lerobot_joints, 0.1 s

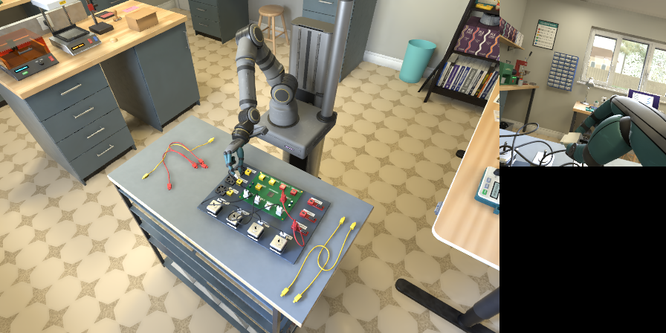R joints -112 -30 -97 131 10 -31 -3, 538 128 1010, 51 53 -68, 86 -23 47, 6, tips 13 26 104, 13 51 105, 5 38 53. Torso joints 506. Base. Camera 1014 614 1758, -51 -45 -73, -62 78 -5
{"j1.pos": -111.8, "j2.pos": -30.4, "j3.pos": -96.6, "j4.pos": 131.4, "j5.pos": 9.9, "j6.pos": -30.9, "j7.pos": -2.5, "grip.pos": 8, "thumb_x.pos": 12.9, "thumb_y.pos": 25.7, "thumb_z.pos": 104.1, "index_x.pos": 13.4, "index_y.pos": 51.0, "index_z.pos": 105.0, "middle_x.pos": 5.2, "middle_y.pos": 37.7, "middle_z.pos": 53.0, "t1.pos": 506.2, "forward.pos": 0.0, "left.pos": 0.0, "turn_left.pos": 0.0}

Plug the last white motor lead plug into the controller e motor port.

{"j1.pos": -112.4, "j2.pos": -30.8, "j3.pos": -96.8, "j4.pos": 130.1, "j5.pos": 2.9, "j6.pos": -27.5, "j7.pos": -6.4, "grip.pos": 0, "thumb_x.pos": 15.9, "thumb_y.pos": 38.7, "thumb_z.pos": 100.1, "index_x.pos": 15.0, "index_y.pos": 38.8, "index_z.pos": 101.3, "middle_x.pos": 5.2, "middle_y.pos": 37.7, "middle_z.pos": 52.9, "t1.pos": 506.2, "forward.pos": 0.1, "left.pos": 0.0, "turn_left.pos": 0.0}
